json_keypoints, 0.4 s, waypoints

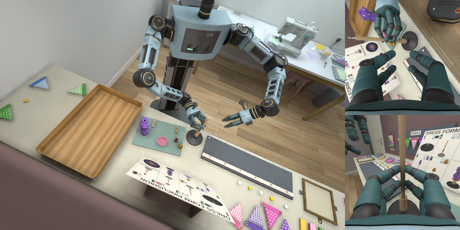R 507 9 160, 94 33 -1, 33 -94 -1, 4, tips 19 -10 130, 19 11 131, -19 11 131, -19 -9 131. L 523 137 224, -6 -63 -77, -27 75 -60, 27, tips 19 22 131, 19 -22 131, -19 -22 131, -19 22 131. Base. Camera 865 -350 937, -49 21 -85, 14 98 16
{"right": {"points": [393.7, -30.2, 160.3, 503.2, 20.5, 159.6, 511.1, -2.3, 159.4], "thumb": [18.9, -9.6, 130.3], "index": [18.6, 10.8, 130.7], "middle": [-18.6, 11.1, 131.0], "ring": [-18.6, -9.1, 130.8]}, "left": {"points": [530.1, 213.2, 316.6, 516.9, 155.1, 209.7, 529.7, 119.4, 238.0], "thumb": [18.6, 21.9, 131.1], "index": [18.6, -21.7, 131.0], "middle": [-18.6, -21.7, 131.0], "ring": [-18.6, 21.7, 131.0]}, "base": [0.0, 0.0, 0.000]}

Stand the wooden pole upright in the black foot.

{"right": {"points": [394.2, -29.9, 152.4, 504.3, 18.9, 151.6, 510.8, 0.0, 151.4], "thumb": [18.9, 2.7, 125.0], "index": [18.6, -11.1, 118.5], "middle": [-18.6, -11.9, 118.6], "ring": [-18.6, 12.2, 118.6]}, "left": {"points": [530.2, 213.2, 316.6, 516.9, 155.3, 209.6, 529.7, 119.2, 238.2], "thumb": [18.6, 22.1, 131.1], "index": [18.6, -22.0, 131.3], "middle": [-18.6, -22.0, 131.3], "ring": [-18.6, 22.0, 131.2]}, "base": [-0.1, -0.1, 0.000]}
